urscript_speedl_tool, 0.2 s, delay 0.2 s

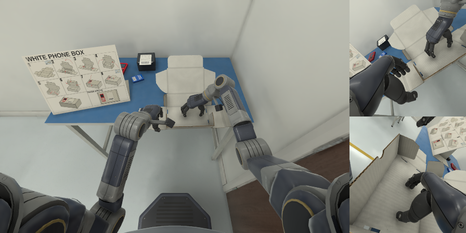R 98 628 455, -1 100 1, -100 -1 3, 70, tips 16 3 124, 24 88 125, 7 89 125, -10 40 65, -21 39 58. L -68 524 336, 15 98 11, -6 12 -99, 53, tips 15 -13 124, 21 -81 125, 4 -81 125, -13 -81 122, -28 -83 110. Base. Head 0 55. Camera 1445, 0 82 57, 100 0 0

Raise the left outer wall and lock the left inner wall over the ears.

speedl(in_tool([0.000, 0.000, 0.000, 0.00, 0.00, 0.00]), a=5) # right
rq_move(74) # right
set_thumb([0.000, 0.000, 0.000]) # right
set_index([0.000, 0.000, 0.000]) # right
set_middle([0.000, 0.000, 0.000]) # right
set_ring([0.000, 0.000, 0.000]) # right
set_little([0.000, 0.000, 0.000]) # right
speedl(in_tool([-0.144, 0.200, 0.030, 0.09, -0.01, 0.25]), a=5) # left
rq_move(113) # left
set_thumb([0.000, 0.000, 0.000]) # left
set_index([0.000, 0.000, 0.000]) # left
set_middle([0.000, 0.000, 0.000]) # left
set_ring([0.000, 0.000, 0.000]) # left
set_little([0.000, 0.000, 0.000]) # left
set_base([0.000, 0.000, 0.00])
set_head([0.00, 0.00])
